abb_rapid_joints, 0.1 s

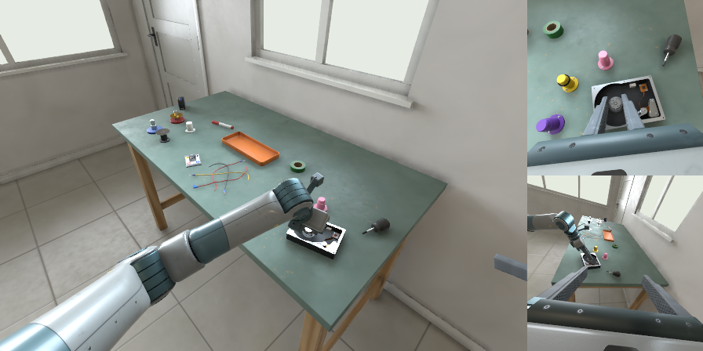R joints 3 36 49 136 -94 92 -20, 468 -416 267, 78 48 -40, 56 -82 12, 128. L joints 52 8 -60 92 -149 84 36, 694 -86 29, 47 -25 -85, -47 -88 0, 31. Torso joints 693. Camera 141 5 633, 80 7 -60, 8 -100 0
T_ROB_R: MoveAbsJ [2.6,35.5,48.6,136.0,-93.9,92.3,-20.4], vmax, fine, tool0;
T_ROB_R: g_MoveTo 128.0;
T_ROB_L: MoveAbsJ [51.8,7.6,-60.2,91.5,-149.4,83.5,35.8], vmax, fine, tool0;
T_ROB_L: g_MoveTo 31.4;
Set_torso [693.2];

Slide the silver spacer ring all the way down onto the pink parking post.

T_ROB_L: MoveAbsJ [52.3,7.6,-60.0,91.8,-149.0,84.2,35.9], vmax, fine, tool0;
T_ROB_L: g_MoveTo 21.5;
